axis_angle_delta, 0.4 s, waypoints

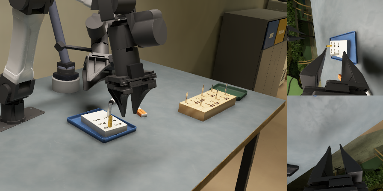R 437 -298 139, 31 -2 -95, 56 81 16, 26. L 203 -145 111, 52 -62 -59, -47 37 -80, 46. Camera 793 -942 459, -42 84 -35, 87 48 10

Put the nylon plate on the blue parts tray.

done
